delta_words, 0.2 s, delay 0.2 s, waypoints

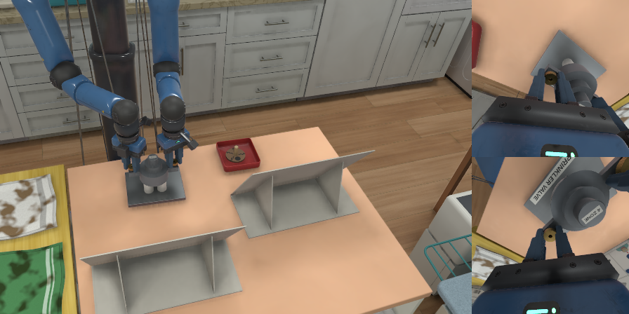R -259 1061 1033, 0 100 0, 93 0 -36, 23. L -125 1062 1066, 0 100 0, -79 0 -62, 25. Base. Camera 2040, 5 69 72, 100 -8 0

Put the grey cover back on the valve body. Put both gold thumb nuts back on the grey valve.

R down 2 ccw 48 open 8 L down 1 ccw 48 open 10 B500500500
